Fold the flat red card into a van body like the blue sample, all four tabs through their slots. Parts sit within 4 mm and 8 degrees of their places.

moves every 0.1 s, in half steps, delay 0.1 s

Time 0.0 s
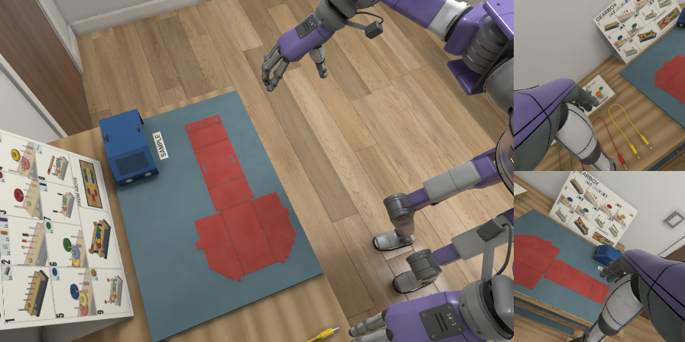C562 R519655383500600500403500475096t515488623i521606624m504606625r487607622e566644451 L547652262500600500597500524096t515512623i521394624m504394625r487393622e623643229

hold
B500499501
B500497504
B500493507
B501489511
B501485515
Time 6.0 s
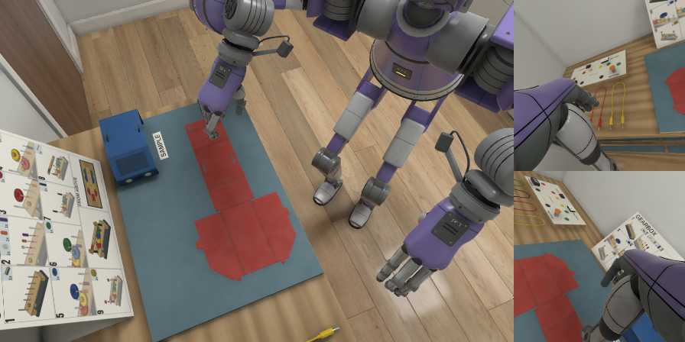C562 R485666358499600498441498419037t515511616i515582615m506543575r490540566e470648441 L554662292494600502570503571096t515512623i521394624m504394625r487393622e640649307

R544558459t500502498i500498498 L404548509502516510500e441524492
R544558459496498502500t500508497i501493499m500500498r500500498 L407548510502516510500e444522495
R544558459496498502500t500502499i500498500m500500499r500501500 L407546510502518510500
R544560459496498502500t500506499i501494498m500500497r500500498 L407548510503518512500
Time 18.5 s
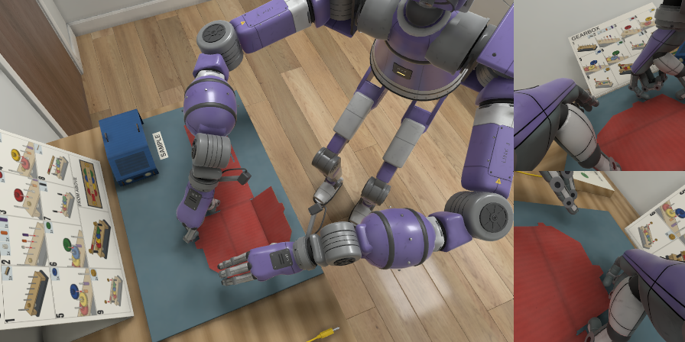C562 R465719328504600507445508417034t515513609i515582610m506543574r490540566e476667420 L491711301452587509584543532093t516502624i521394624m504394625r487393622e607683316

R499490498i500498500
R499486498
R502482499 Lt499505499
R504480498i500498500
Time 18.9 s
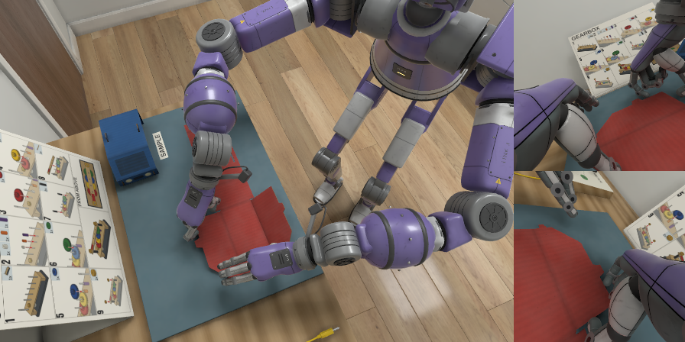C562 R465717328504600508445509417034t515513609i515582611m506543574r490540566e475666420 L491711301452587509584543532093t516502624i521394624m504394625r487393622e607683316

R504478500i500497500
R504482500
R502490499
hold
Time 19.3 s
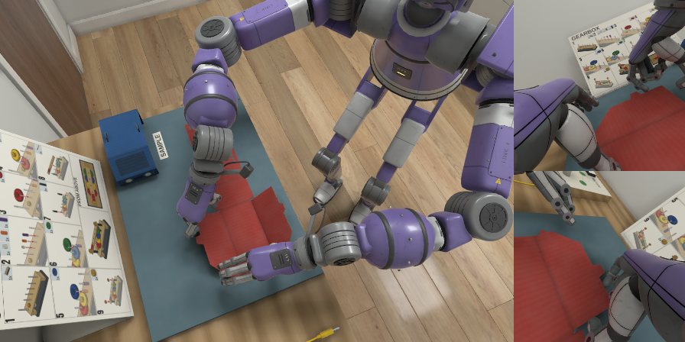C562 R467713328504600508445509417034t515513609i515581611m506543574r490540566e475665420 L491711301452587509584543532094t516503624i521394624m504394625r487393622e607683316

Lt499504499
Ri501498499
hold
hold
R510486503i500498499
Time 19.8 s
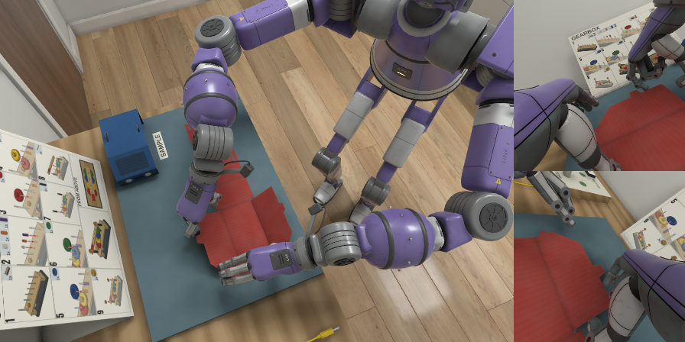C562 R467713328504600508445509417034t515513609i515580611m506543574r490540566e475665420 L491711301452587509584543532094t516503623i521394624m504394625r487393622e607683316

R520470507
R528464510
R532470511
R535478512 Lt499504500
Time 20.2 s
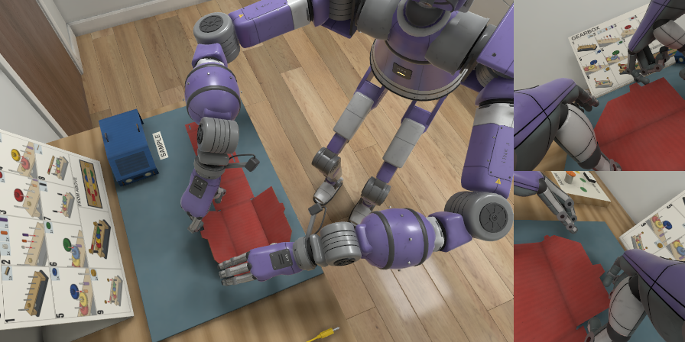C562 R471707330504600507445508417034t515513609i515581610m506543574r490540566e474662422 L491711301452587509584543532094t516503623i521394624m504394625r487393622e607683316

R538486515
R541494516 Lt500504500
R541502516501500497500
R540510514505500496500
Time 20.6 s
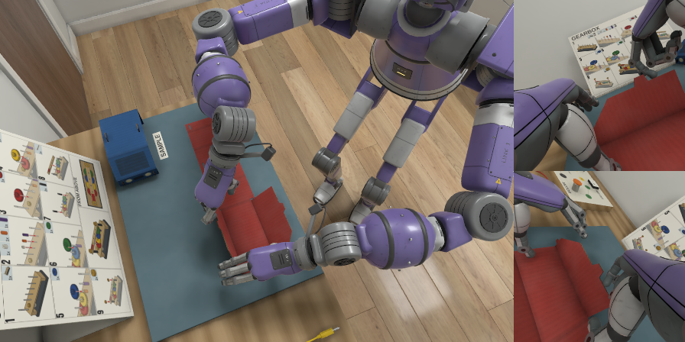C562 R479703333504600507444508417034t515513609i515580610m506543574r490540566e473662424 L491711301452587509584543532093t516502624i521394624m504394625r487393622e607683316

R538514513510500494500i500498500
R534520510513500490500
R531524507515500490500
R526528507515500490500
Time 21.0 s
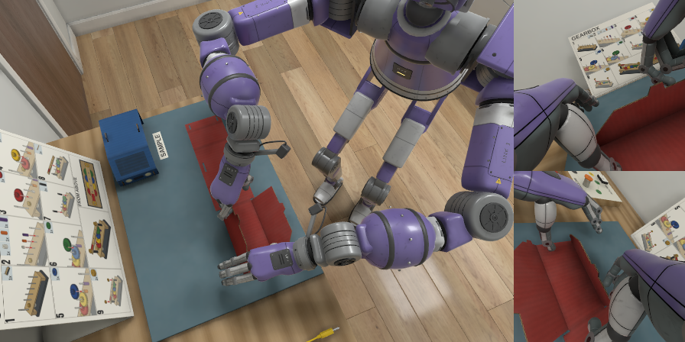C562 R488706336509599513445516418033t515513609i515579610m506543574r490540566e474663422 L491711301452587509584543532093t516502624i521394624m504394625r487393622e607683316

R522530506513500490500i500500501
R514524503509500494500
R505516502i500501501
R502508499502500499500i500502500
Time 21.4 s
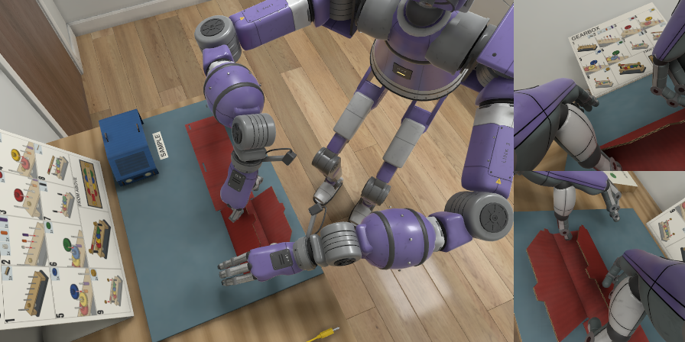C562 R492711338514597521446525420033t515513609i516578610m506543574r490540566e475664420 L491711301452587509584543532093t516502624i521394624m504394625r487393622e607683316

R499506498
hold
R495500498i499502501
R490490496496500502500
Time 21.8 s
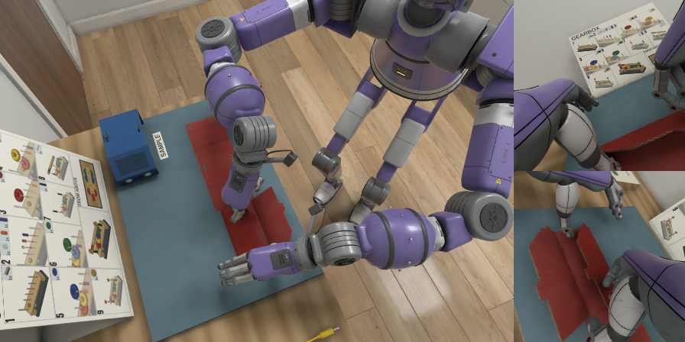C562 R492711338514597521446526420033t515513609i516579610m506543574r490540566e475664419 L491711301452587509584543532093t516502624i521394624m504394625r487393622e607683316

R483480494491500506500
R477474492490500506500
R473476492488500507500
R469480489488498507500
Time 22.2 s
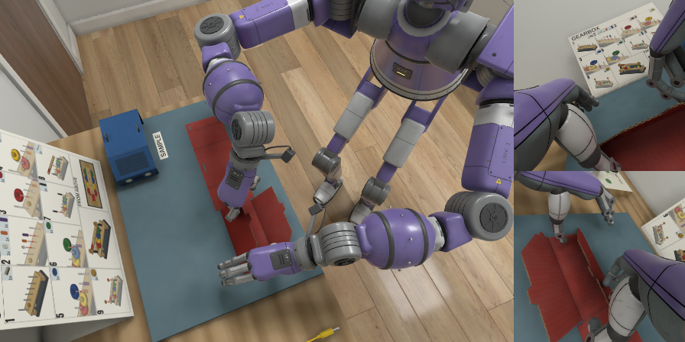C562 R489707337511598516445519419034t515513609i515582611m506543574r490540566e474663422 L491711301452587509584543532093t516502624i521394624m504394625r487393622e607683316

R467486488489498509500i500499499
R464490486491500506500 Lt500505499
R462494485493502505500
R464500485
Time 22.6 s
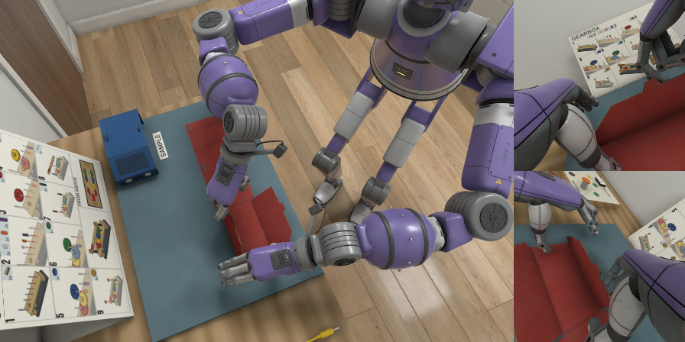C562 R482704334506599508445510417034t515513609i515581610m506543574r490540566e474662424 L491711301452587509584543532093t516502624i521394624m504394625r487393622e607683316

R464504485
R469506487
R470508490
R476506503
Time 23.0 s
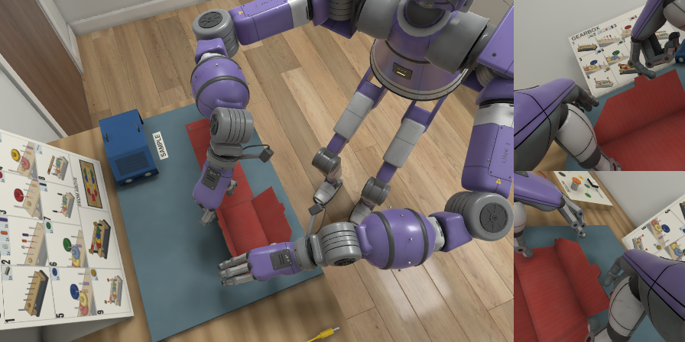C562 R475704332505600508444509417034t515513609i515581610m506543574r490540566e474662423 L491711301452587509584543532094t516503624i521394624m504394625r487393622e607683316

R479502522
R474500543
R468500558
R463502573498500501500
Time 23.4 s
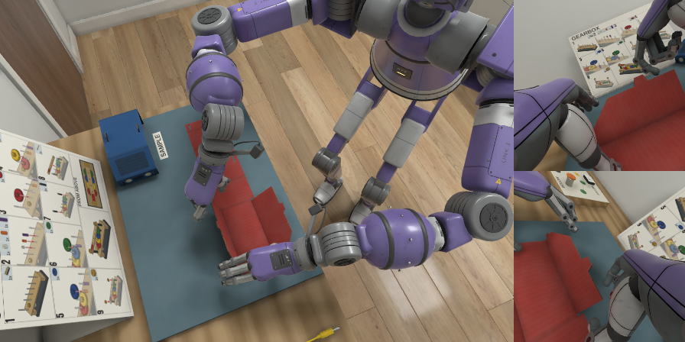C562 R470704338504600507444509417034t515513609i515581610m506543574r490540566e472661431 L491711301452587509584543532094t517503624i521394624m504394625r487393622e607683316

R465506579494498502500
R465512585493500505500
R469516584493500505500
R469514584493500505500
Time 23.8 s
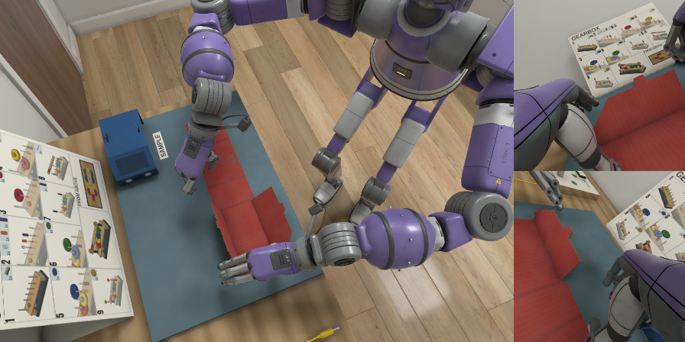C562 R463706355502600503444504417034t515513609i515581610m506543574r490540566e472660451 L491711301452587509584543532094t516503624i521394624m504394625r487393622e607683316

R470512586493500505500
R470512586493500505500
R468512586493500505500
R469510584493500503500
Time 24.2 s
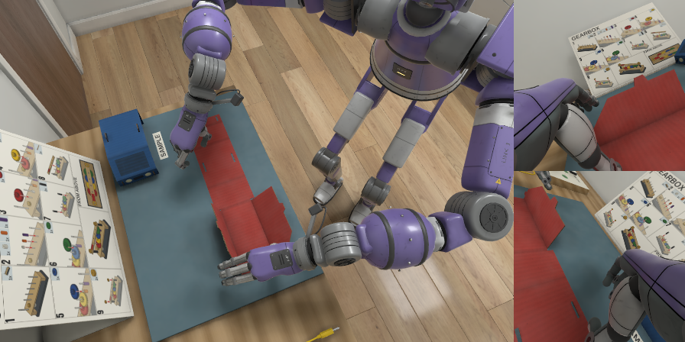C562 R457708373498600498444497417034t515513609i515581610m506543574r490540566e476656471 L491711301452587509584543532094t516503624i521394624m504394625r487393622e607683316

R470510586493500503500
R472518580493500505500
R472526574495500504500
R477536561
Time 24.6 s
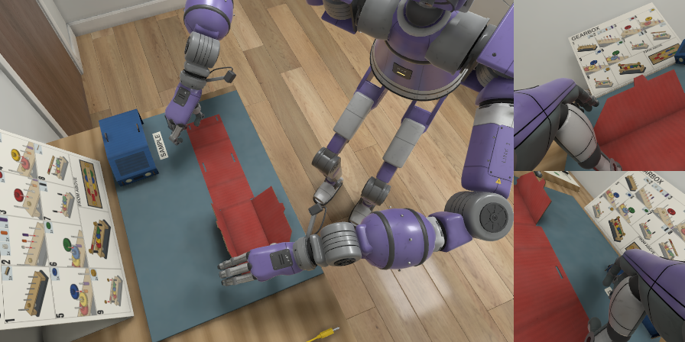C562 R451711390494600492445490417034t515513609i515581610m506543574r490540566e484648487 L491711301452587509584543532094t516503624i521394624m504394625r487393622e607683316

R483544548
R488540529
R493530514
R497518503
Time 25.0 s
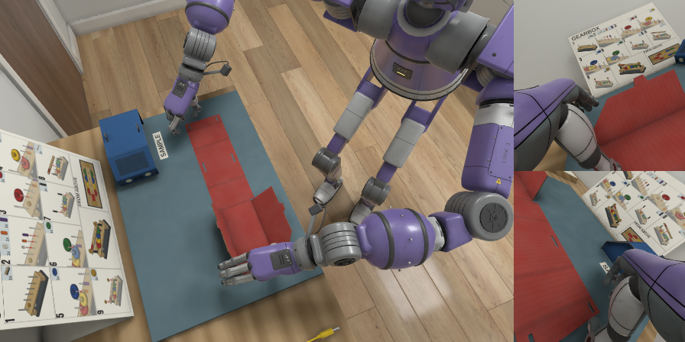C562 R448718399494599492445490417034t515513609i515581610m506543574r490540566e486647490 L491711301452587509584543532093t516503624i521394624m504394625r487393622e607683316

R498512501
hold
hold
Rt500500501
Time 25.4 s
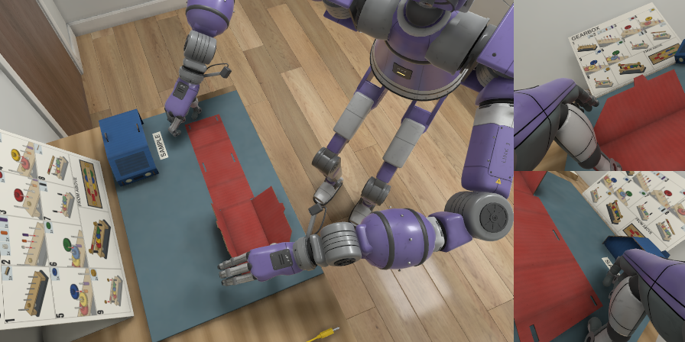C562 R448720399494599492445490417034t515513609i515581610m506543574r490540566e486647490 L491711301452587509584543532093t516502624i521394624m504394625r487393622e607683316

hold
hold
hold
R497504497
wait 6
Lt499505500
Rt501501500
hold
L496528502
hold
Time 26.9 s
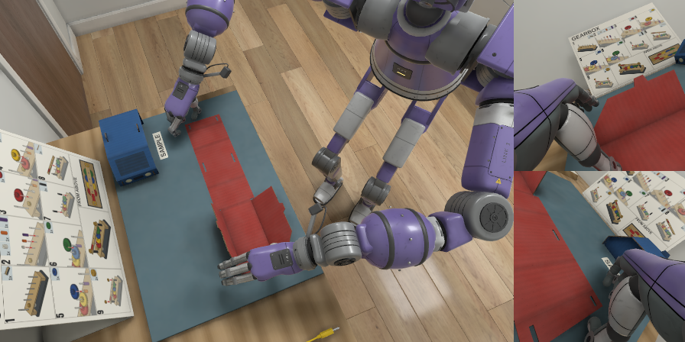C562 R448720399494599492445490417033t515514609i515581610m506543574r490540566e486647489 L491711301452587509584543532093t516502625i521394624m504394625r487393622e607683316

hold
Rt500500501
hold
Lt500505498
hold
Lt500506498
hold
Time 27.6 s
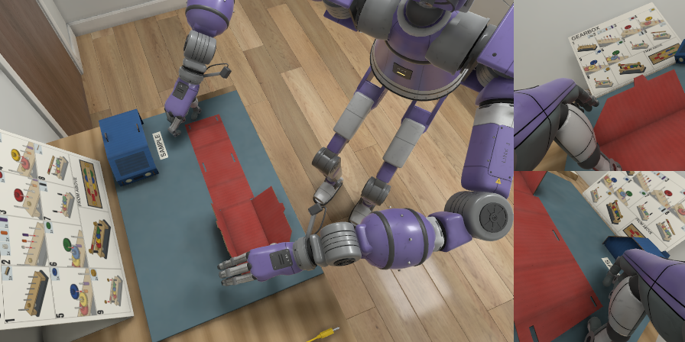C562 R448720399494599492445490417034t515513610i515581610m506543574r490540566e486647489 L491711301452587509584543532094t516503623i521394624m504394625r487393622e607683316

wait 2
R503502497
R506502493500502500500 L499530503
R506502489
R507500484t501499500
